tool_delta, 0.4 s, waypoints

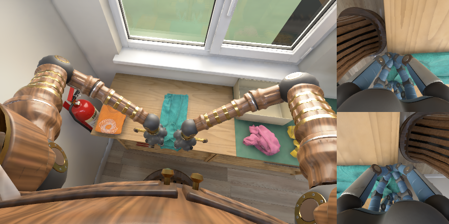R 84 926 261, -5 100 1, -81 -4 -58, 1, tips 0 -9 179, 11 -2 180, -1 11 180, -17 -1 178. L -66 925 286, 5 100 -1, -58 4 81, 0, tips 0 8 180, 10 0 182, -4 -12 181, -14 -2 177. Base. Camera 1789, 0 88 47, 100 0 0

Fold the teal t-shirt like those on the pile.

R504506469499499504499t500526482i462501469m501460469r534500475 L504493469502499496499t500471479i455500467m504540469r532501477 B500500500
